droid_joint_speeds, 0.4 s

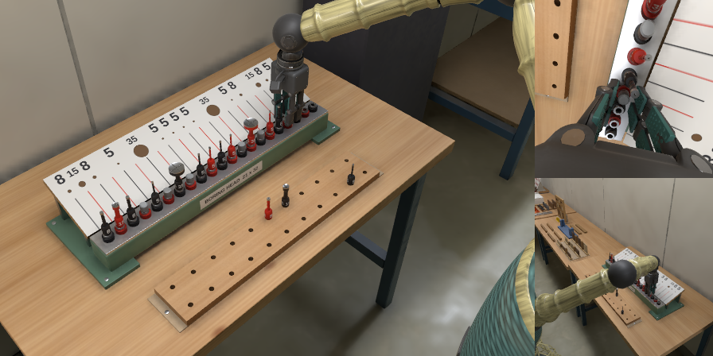R joints 137 42 25 92 -54 -64 -55, 789 -426 117, 1 0 -100, 97 -24 1, 27. Torso joints 524. Base. Camera 220 600 1043, 37 -61 -70, -85 -53 0

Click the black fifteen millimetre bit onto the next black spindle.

[0.03, -0.01, 0.00, -0.01, 0.02, -0.04, -0.01, 0.73, 0.000, 0.000, 0.000, 0.000]
